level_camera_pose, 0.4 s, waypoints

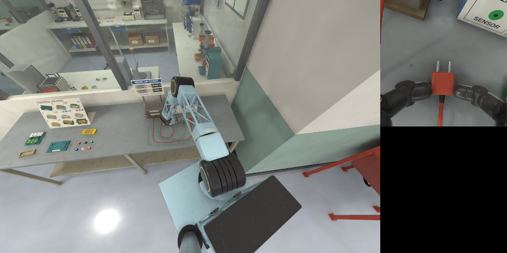R -210 1125 846, 3 87 49, 93 -20 31, 29, tips 0 -29 158, 30 108 170, 0 24 159, -30 108 171. Camera 1969, 0 82 58, 100 0 0
R448781462503587549593480531029t500500500i500500500m500500500r500500500

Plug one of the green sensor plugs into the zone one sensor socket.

R448784462503587549593480531015t500518491m500473486r500501500
